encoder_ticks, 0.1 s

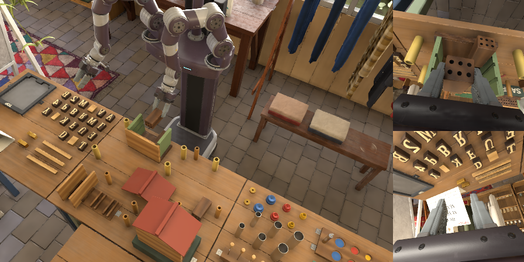R joints 26 21 40 111 0 -36 0, 463 -381 230, 64 -30 -71, 43 90 0, 44. L joints -41 21 55 110 34 -40 5, 362 30 155, 58 -3 -82, 5 100 0, 48. Torso joints 832. Base. Camera 1193 628 1352, -55 -25 -80, -49 87 6
2338,2284,2498,3310,2045,1636,2051,44,1579,2284,2670,3299,2436,1596,2110,48,832,0,0,2048

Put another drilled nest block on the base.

2338,2284,2499,3311,2044,1636,2051,44,1565,2341,2675,3245,2443,1589,2110,39,832,0,0,2048
